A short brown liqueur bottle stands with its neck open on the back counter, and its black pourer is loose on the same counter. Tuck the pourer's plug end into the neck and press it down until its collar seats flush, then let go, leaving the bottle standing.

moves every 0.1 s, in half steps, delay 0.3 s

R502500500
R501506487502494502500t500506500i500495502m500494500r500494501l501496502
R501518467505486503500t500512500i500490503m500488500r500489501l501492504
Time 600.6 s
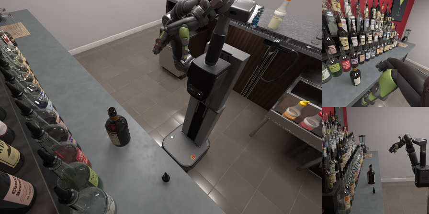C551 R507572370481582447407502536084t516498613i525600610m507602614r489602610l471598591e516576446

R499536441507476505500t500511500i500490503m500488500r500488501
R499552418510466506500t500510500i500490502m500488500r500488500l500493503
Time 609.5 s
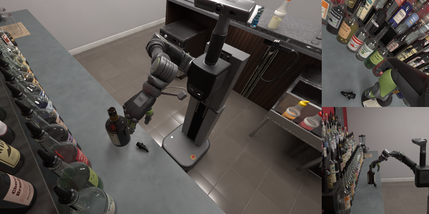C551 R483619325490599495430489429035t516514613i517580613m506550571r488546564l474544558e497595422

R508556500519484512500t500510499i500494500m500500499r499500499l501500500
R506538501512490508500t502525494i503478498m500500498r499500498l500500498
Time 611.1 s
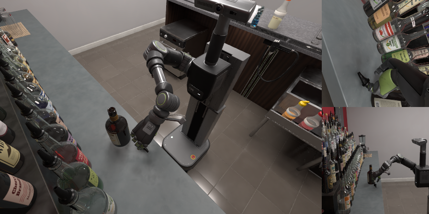C551 R484649325470594516452499412018t517528612i517575613m506550570r488546563l474544558e494602418

R500514502
hold
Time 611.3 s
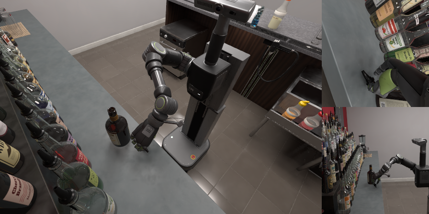C551 R483654325470594516452500412017t517528613i518573613m506550570r488546563l474544558e493603418

hold
hold
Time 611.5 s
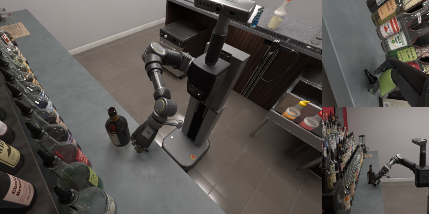C551 R483657325470594516452500412024t517523613i518577613m506550571r488546564l474544558e492604418

R504498501500498500500t500506500i500495500
R505498503502498500500t500511500i501490500
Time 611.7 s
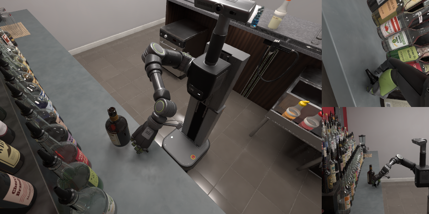C551 R483658326470594516452500412025t516523613i517578613m506550571r488546564l474544558e492604418

Rt500504499i500497500m500500499r500500499l500500499
Rt501508498i501493499m500500498r500500498l500500498
Rt500503500i501497500m500501500r500500499l500500499
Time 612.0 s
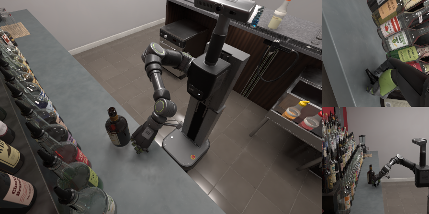C551 R483658326470594516452500412024t516523613i517577613m506550571r488546564l474544558e492604418

Rt500499501i500501500m500500501l500500501
Rt500500499i500499500m500500501l500500501
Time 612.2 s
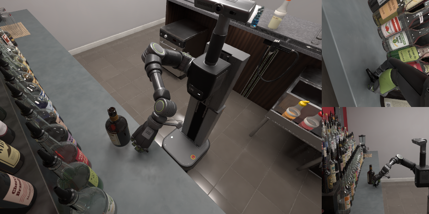C551 R483658326470594516453500412015t516530613i518571613m506550571r488546564l474544558e492604418

Rt500505498i500494499m500500497r500500498l500500498
Rm500499497l501500498
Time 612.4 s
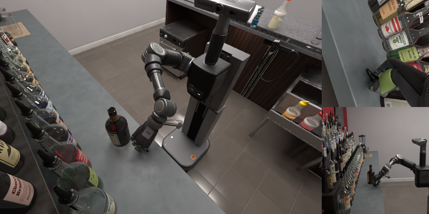C551 R483658326470594517453500412013t517531613i518570613m506550570r488546563l474544557e492604418

Rt501510498i501493499r500500498l501500498
R508492498t501512498i501493499m500500497r500500498l501500498
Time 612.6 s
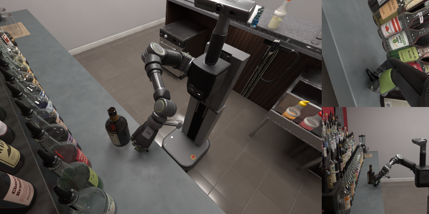C551 R483658326470594516453500412014t516530613i518570613m506550571r488546563l474544558e492604418

R513482495t502513497m500500497r500500498
R519466494r500500498l500500498
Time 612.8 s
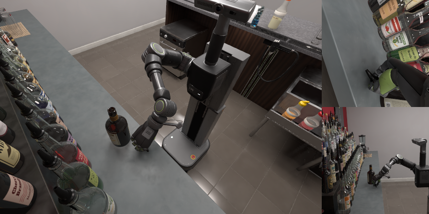C551 R483658326470594517453500412013t516530613i519567613m506550569r488546561l474544556e492604418

R525452491498500498500t502511497m500500497r500500498l500500498
R527432490494504489500
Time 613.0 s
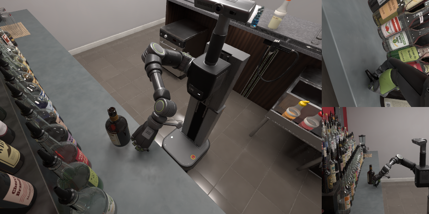C551 R483657326470594517453500412012t516530613i519566613m507549567r488546560l475544555e492604418

R526414488487508476500t502511497m500500498r500500498l500500498
R521408491480514463500m500500498r500500498
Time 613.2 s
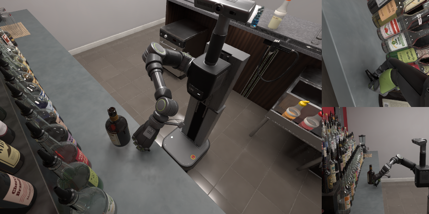C551 R485655325470594516453500412011t516531613i519567613m507550565r488546559l475544554e493603417

R514410497474516457500
R506410501470516455500
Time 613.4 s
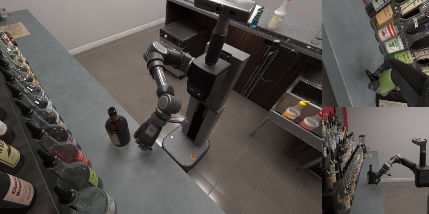C551 R487648324473595515452500412011t516531613i519567613m507550564r488546558l475544553e495602417

R500412502468516456500
R497412505468516458500
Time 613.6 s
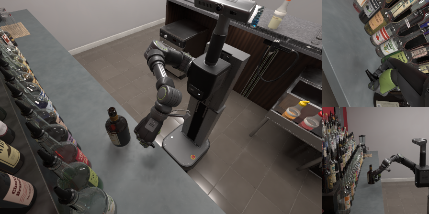C551 R490639322485598510448500414011t516531613i519567613m507550563r488546557l475544552e495601418

R491414506468516458500
R486414509466516458500
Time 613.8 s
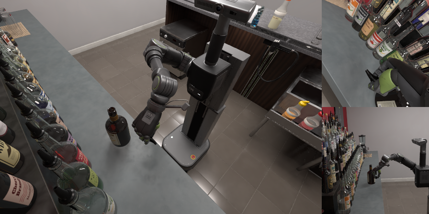C551 R491631322501600500444500417011t516531613i519567613m507550562r488546556l475544552e494600421

R480418513464516459500
R473420516463516461500
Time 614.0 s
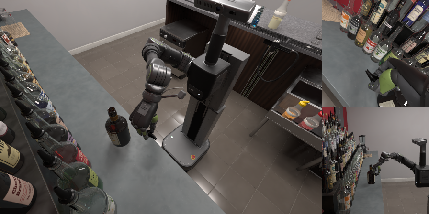C551 R491622322515598488439500421011t516531613i519567613m507550562r488546556l475544552e492600424

R467422519463516463500
R462428521461516463500
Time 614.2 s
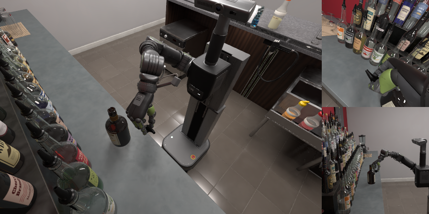C551 R490613322528593476435500424011t516531613i519567613m507550562r488546556l475544552e490600427

R456436524459516464500
R445448528460516466500
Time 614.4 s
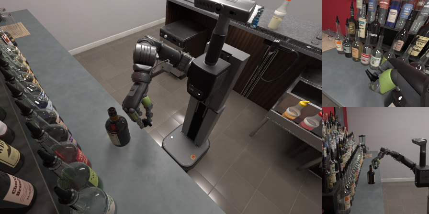C551 R487605324539584463430500428011t516531613i519567613m507550562r488546556l475544552e487601431

R437458532458516466500
R430476534458516468500
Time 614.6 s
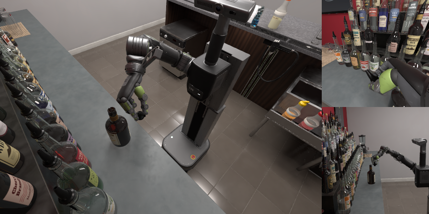C551 R483597325546573450426500432011t516531613i519567613m507550562r488546556l475544552e485602436

R428494536459516470500
R435514532466514477500
